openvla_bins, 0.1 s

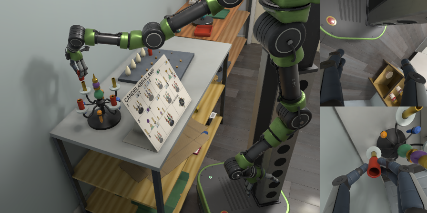R -408 -168 1511, 9 79 61, 75 35 -56, 19, tips 0 -19 145, 12 17 146, -12 17 146. L 485 385 1415, 45 65 61, 88 -46 -16, 126, tips 0 75 145, 12 -74 147, -12 -74 147. Base. Camera 1810, -7 -78 -62

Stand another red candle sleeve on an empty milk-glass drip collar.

128 130 129 129 127 129 9 128 128 128 128 128 128 128 128 128 128 128 128 128 128 128 255 128 128 128 128 128 128 128 128 128 128 128 128
